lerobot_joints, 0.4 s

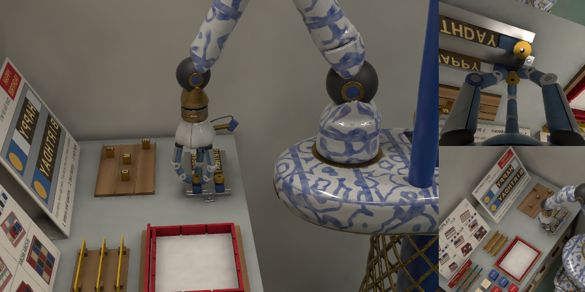R joints 12 22 12 130 -10 29 -67, 404 -13 48, 0 -1 -100, 27 96 -1, 19, tips 0 -16 146, 16 9 146, -16 10 146. Torso joints 527. Base. Camera 454 1406 851, -6 -89 -46, -100 8 -2
{"j1.pos": 12.1, "j2.pos": 22.0, "j3.pos": 11.5, "j4.pos": 130.0, "j5.pos": -9.6, "j6.pos": 28.7, "j7.pos": -67.5, "grip.pos": 14, "thumb_x.pos": 0.0, "thumb_y.pos": -16.3, "thumb_z.pos": 146.0, "index_x.pos": 15.8, "index_y.pos": 9.4, "index_z.pos": 145.8, "middle_x.pos": -15.7, "middle_y.pos": 9.7, "middle_z.pos": 145.8, "t1.pos": 526.7, "forward.pos": 0.0, "left.pos": 0.0, "turn_left.pos": 0.0}

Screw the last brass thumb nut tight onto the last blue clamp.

{"j1.pos": 1.4, "j2.pos": 21.4, "j3.pos": -0.2, "j4.pos": 130.1, "j5.pos": -0.3, "j6.pos": 28.8, "j7.pos": -27.2, "grip.pos": 3, "thumb_x.pos": 1.0, "thumb_y.pos": -8.3, "thumb_z.pos": 142.0, "index_x.pos": 4.7, "index_y.pos": 3.4, "index_z.pos": 139.8, "middle_x.pos": -5.7, "middle_y.pos": 4.7, "middle_z.pos": 140.8, "t1.pos": 526.7, "forward.pos": 0.0, "left.pos": 0.0, "turn_left.pos": 0.0}
